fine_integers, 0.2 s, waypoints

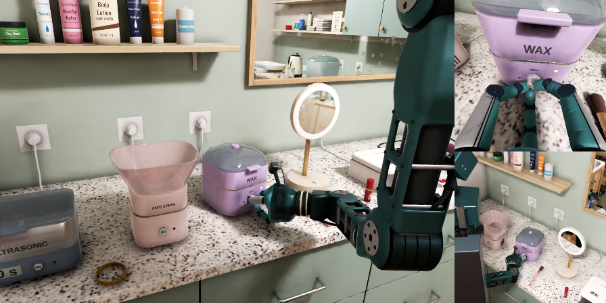R 384 -288 902, 75 -49 -45, -65 -66 -38, 6, tips 0 -11 151, 13 8 151, -7 4 149. Camera 168 508 1362, 33 -87 -35, -93 -36 2
38404,-28760,90172,22831,-12709,16110,616,0,-1064,15076,1313,758,15149,-723,417,14894

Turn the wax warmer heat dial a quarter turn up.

38501,-28867,90183,21958,-16144,16787,0,0,-764,14876,513,258,14749,-572,346,14817
